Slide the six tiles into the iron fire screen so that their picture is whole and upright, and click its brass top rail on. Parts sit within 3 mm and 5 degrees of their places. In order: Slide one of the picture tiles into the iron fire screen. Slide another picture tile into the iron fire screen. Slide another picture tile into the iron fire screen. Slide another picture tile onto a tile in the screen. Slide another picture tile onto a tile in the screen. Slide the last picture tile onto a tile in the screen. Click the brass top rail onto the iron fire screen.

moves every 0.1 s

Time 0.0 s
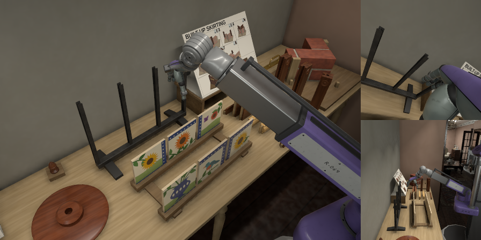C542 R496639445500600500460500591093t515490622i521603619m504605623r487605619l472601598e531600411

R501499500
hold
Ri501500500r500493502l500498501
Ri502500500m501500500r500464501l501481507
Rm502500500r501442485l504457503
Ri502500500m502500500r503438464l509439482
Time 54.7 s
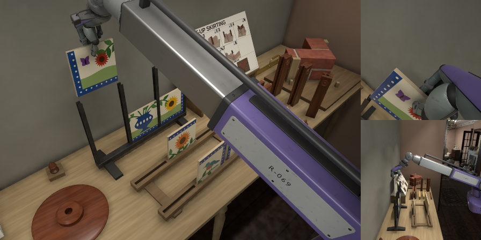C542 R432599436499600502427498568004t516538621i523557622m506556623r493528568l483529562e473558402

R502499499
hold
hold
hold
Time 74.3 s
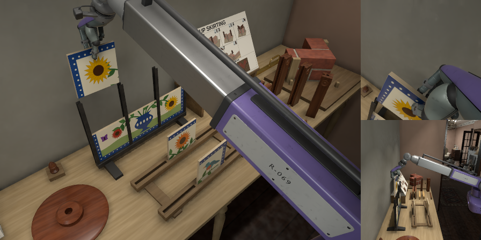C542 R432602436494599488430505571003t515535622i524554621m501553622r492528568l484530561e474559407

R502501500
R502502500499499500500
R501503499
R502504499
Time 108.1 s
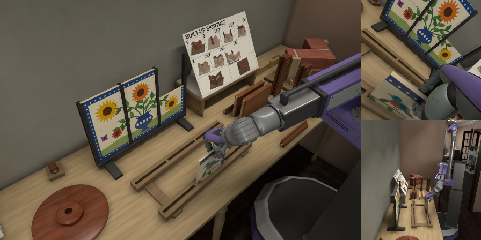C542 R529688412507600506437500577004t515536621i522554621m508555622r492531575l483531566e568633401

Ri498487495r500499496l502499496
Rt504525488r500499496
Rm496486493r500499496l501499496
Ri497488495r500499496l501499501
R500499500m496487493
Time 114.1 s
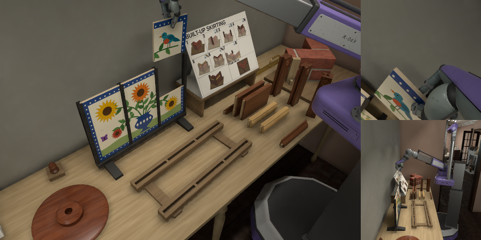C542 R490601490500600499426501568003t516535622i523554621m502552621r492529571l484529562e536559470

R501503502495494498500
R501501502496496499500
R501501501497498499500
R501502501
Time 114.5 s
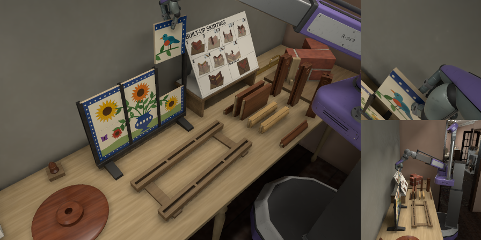C542 R489602490503600494423506564003t516535622i523554621m502552621r492529571l484529562e536559474

R502503500
R502504500
R502504500
R503503501
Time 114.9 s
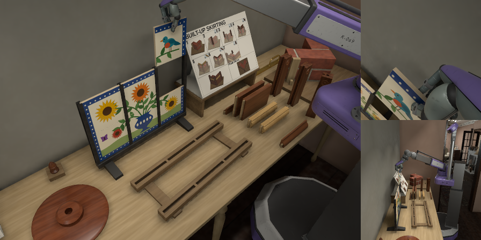C542 R490605490503600494423506564003t516535622i523554621m502552621r492529571l484529562e536561475

R503503501501500500500
R501498500500500500500
hold
hold
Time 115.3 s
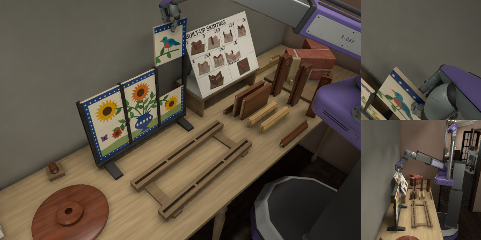C542 R489605490503600494423506564003t517535622i523555621m502552621r492529571l484529562e536561474

hold
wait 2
R502493500
R502489500
R501487500
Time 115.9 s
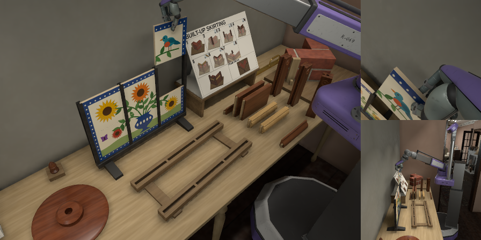C542 R490603490503600494423506564003t517535622i523555621m502552621r492529571l484529562e536559474

R501489500
hold
hold
hold
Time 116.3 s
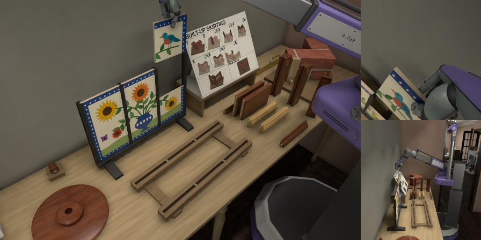C542 R490601490503600494423506564003t517535622i523555621m502552621r492529571l484529562e536558475

hold
R501500501499499501500
R501502501499497502500
R501503501
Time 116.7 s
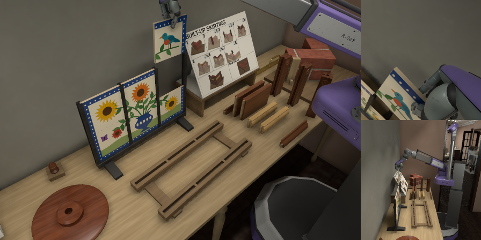C542 R489602490502600494422505563003t517535622i523555621m502552621r492529571l484529562e537558475

R502503500
R502504500
R502504500
R502504501
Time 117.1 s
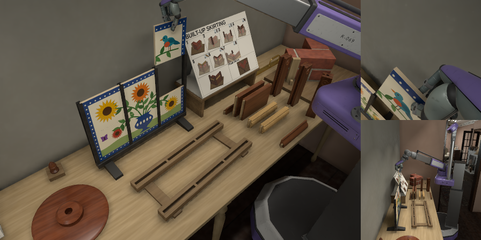C542 R490604490501600494422505562003t517535622i523555621m502552621r492529571l484529562e537561476

R503503502
R502503501
R501503500501500499500
R500503498
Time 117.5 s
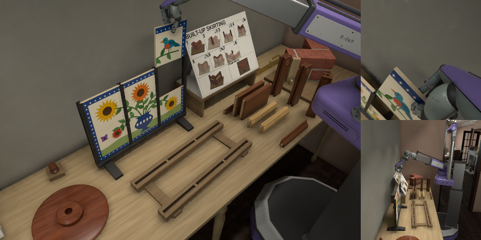C542 R490606491502600494422505562003t517535622i523555621m502552621r492529571l484529562e537563476

R499503498501500498500
R499503497501500499500
R499503497502500499500
R499503498502500499500
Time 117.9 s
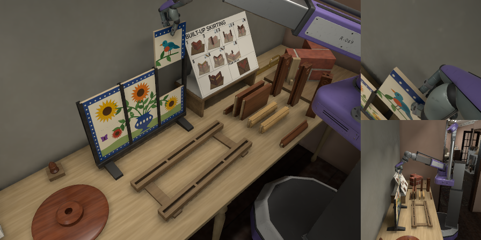C542 R489608490503600496422505562003t517535622i523555621m502552621r492529571l484529562e536564474

R499502498
R500501499500500499500
hold
hold
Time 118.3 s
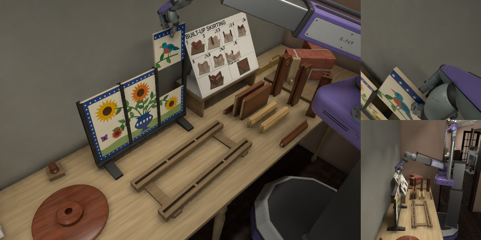C542 R488610489505600497422506562003t517535622i523555621m502552621r492529571l484529562e534565473

R501498500
R501503500
R501511500
R502522500
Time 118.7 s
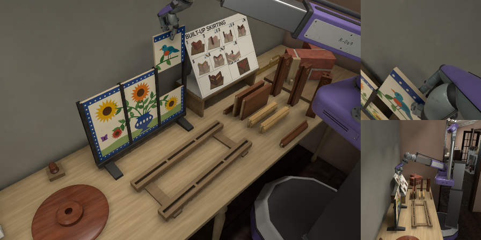C542 R488613489505600497422506562003t517535622i523555621m502552621r492529571l484529562e534567473

R502531500
R501540500
R501544500
R501542500
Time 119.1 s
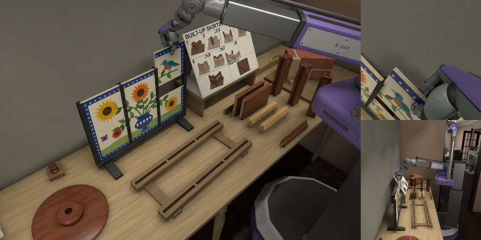C542 R488630489505600497422506562003t517535622i523555621m502552621r492529571l484529562e535581473

R502537500
R501529500
R501522500
R501515500
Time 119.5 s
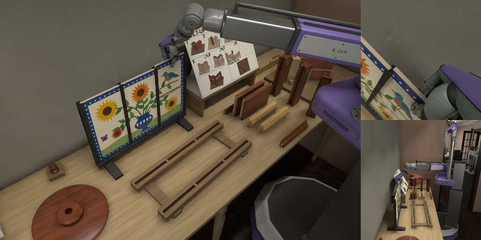C542 R488642489505600497422506562003t517535622i523555621m502552621r492529571l484529562e535592473

R501509500
hold
hold
R501499500
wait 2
Rt501513495i499493498m502494497r500500499l500500501
Rt501500500i500501500m500501500r500500501l500500501
Rt500499500r500500499l501500500
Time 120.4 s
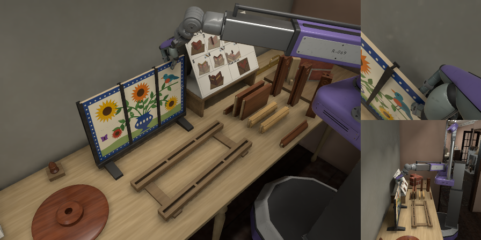C542 R488644489505600497422506562005t517534622i523555621m502552621r492529571l483529562e535594473

Ri500501500r500500499l501500500
R501498500t500500499i500501500m499501500r500500499
R502497500t500500499i500501500m499502500l500500501
R502493500t499496500i500506501m500507501r500501502l500501502
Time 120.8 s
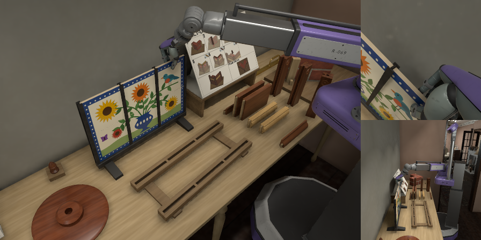C542 R488643489505600497422506562008t517533621i523557622m501555621r492529571l484529562e535594473

R501488500t499493500i501511501m502511501r499501503l499501504
R501480500t499491500i501513501m503514501
R501473500t499490500i501513500m502514501r499501503l499502505
R501469500t499490500i500512500m503514501r500501503l500502504
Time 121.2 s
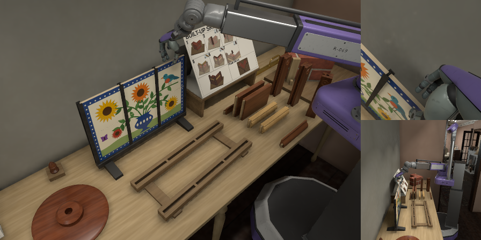C542 R488635489505600497422506562034t515523622i524572623m503571623r491530576l482530567e535588473

R501470500t500489500i500512500m502513500r500501503l500502504
R501477500t500490500i500510500m502511500
R502485500l500501502
R501492501
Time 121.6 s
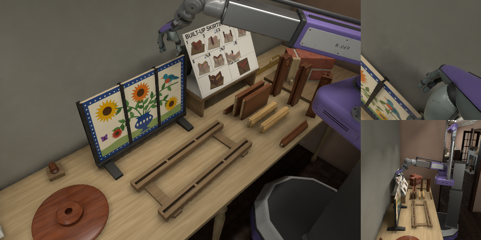C542 R488627489505600497422506562056t515512622i524583623m506583623r491531578l482532570e535581473

R501496501
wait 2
Rt500499500i500502500
Rt500495501i499506500m500504501r500501505l500501502
Rt500487501i498513498m500511501r498508523l498505515
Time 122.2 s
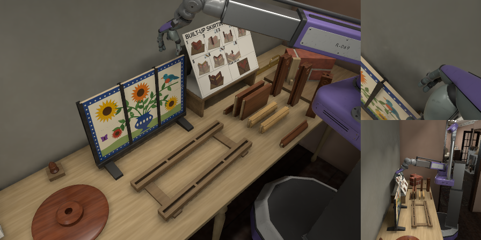C542 R488627489505600497422506562063t515509622i523587623m506586623r491532581l482533571e535580473

Rt500482501i498516497m499517501r495536541l494524531
Rt500484499i498514496m498517499r497564537l491553531
Rt500490499i499508498r498564519l492561515
Rm499506499r500542501l493547499
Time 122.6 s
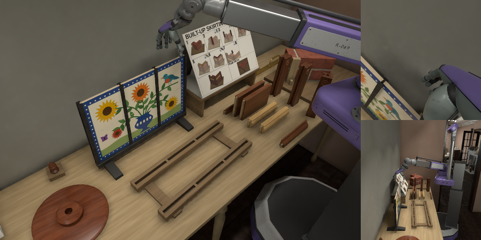C542 R488627489505600497422506562093t515491622i521603619m504604623r487595623l472587604e535580473

Ri500501500r500518496l499523493
Rl500508496
R504499502t500504500i500497501m500496500r500499499l501495502
R509499507t500507500i500494502m500492500r500494500l501491504
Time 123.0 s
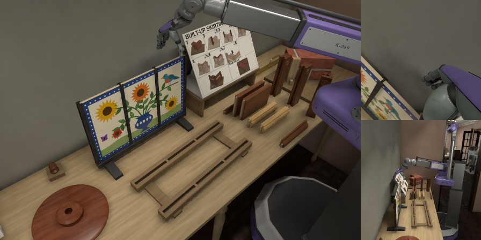C542 R489627490505600497422506562093t515492622i521602620m504603623r487603620l472598601e535580473

R518498515t500510500i500491503m500489500r500491500l500492504
R528498523t500511500i500490503m500488500r500489500l500495502
R537499530500500501500t500511500i500490502m500489500r500489500l500495502
R543500536500501501500t500511500i500489501m500490500r500489500l501494502
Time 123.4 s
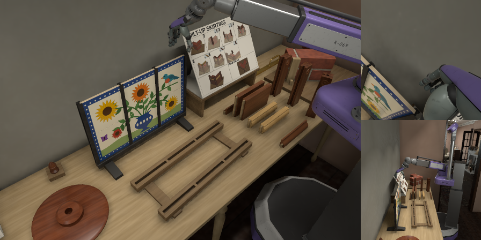C542 R500627499504600497422505562070t515505622i521590623m504589623r488590620l472589604e545580480

R546500540t500506500i500497500m500499500r500495500l500497501
R548501540t500497500i500498500m500499500r500501500l500503499
R548502540500501500500t500498500i500498500m500498500r500499500l500501500
R548503539t500501500r500498500l500499500
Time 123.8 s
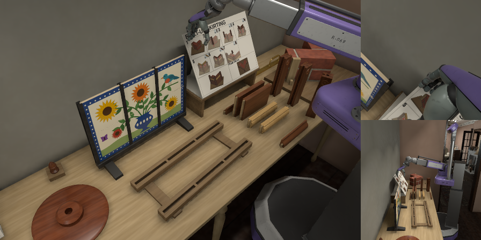C542 R519628515503600496423505563064t515506622i521585623m504586623r488587620l472589604e562582493

R548504539501501501500m500497500
R549505539t500503500i500498500m500499500l500497501
R549506539500501500500t500513499i500492501m500496500
R549507538500501500500t499500500i500500501m500499500l500505499
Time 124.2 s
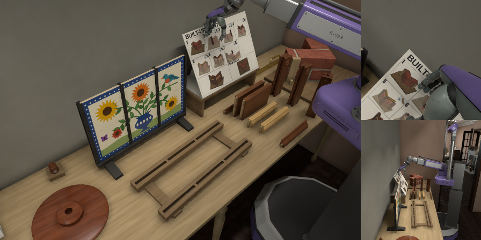C542 R537630531502600496423504564052t515515622i521580623m504583623r488585620l472586605e580584504

R549507537500501500500t500499500i500502500l500499500
R549507537500501500500m500502500l500499500
R549508537500501500500m500501500
R549508536l501498501
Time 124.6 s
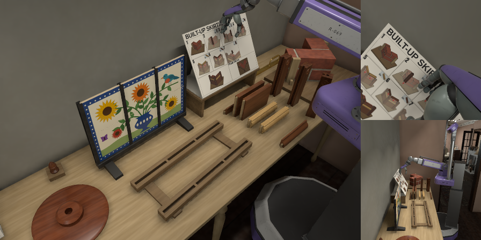C542 R556634545501600496424503564058t515511622i521584623m504584623r488585620l472586605e597588516

R550509536500501500500l501500500
R551509536
R550510536500501500500l500501500
R549510535501501500500
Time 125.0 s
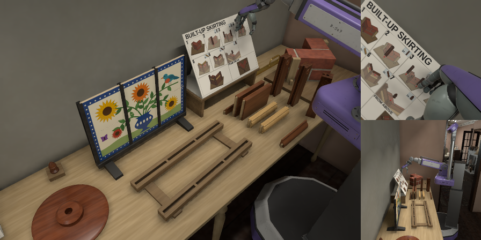C542 R576638560500600495424503565058t515511622i521584623m504584623r488585620l473586605e613591526

R549511536501501500500
R548512536500501500500
R548514537500501500500
R547515538
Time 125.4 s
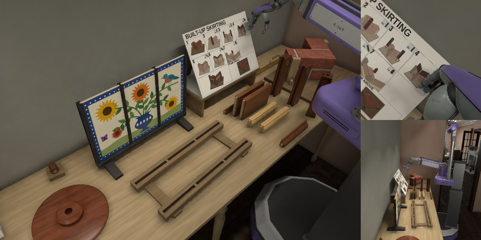C542 R595643574499600496425502566058t515511622i521584623m504584623r488585620l473586605e629595538

R545517538501501500500
R544519539
R542521539500502500500
R540522540
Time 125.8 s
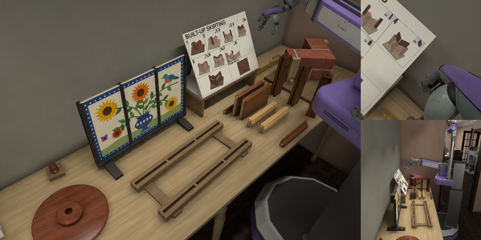C542 R611651590499600495426502567058t515511622i521584623m504584623r488585620l473586605e642602551

R539524541501501500500
R538525541501501500500
R537527540
R536528540500501501500
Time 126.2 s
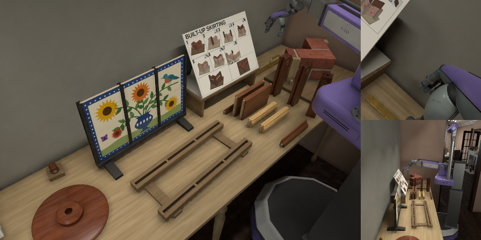C542 R626662606498600495426502568058t515511622i521584623m504584623r488585620l473586605e654610566

R535529540
R534530540501501500500
R534531539501501500500
R534532538
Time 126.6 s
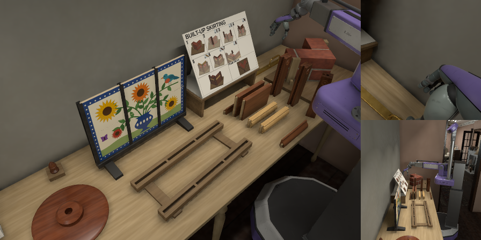C542 R640674622497600495427501568058t515511622i521584623m504584623r488585620l473586605e665621582

R532534536501501500500
R530537535501501500500
R526538531
R522537525
